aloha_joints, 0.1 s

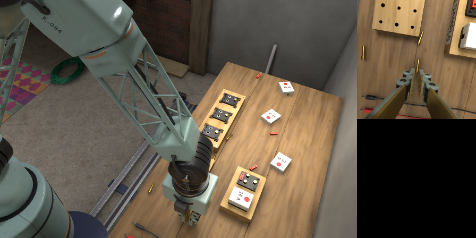R joints 70 28 127 6 25 -77, 249 -547 27, 4 0 -100, 4 -100 0, 9. Torso joints 50. Base. Camera -80 -690 886, 58 32 -75, 48 -88 0
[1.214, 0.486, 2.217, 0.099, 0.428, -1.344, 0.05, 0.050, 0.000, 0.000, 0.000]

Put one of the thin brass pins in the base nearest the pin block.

[1.181, 0.467, 2.158, 0.031, 0.555, -1.290, 0.00, 0.050, 0.000, 0.000, 0.000]
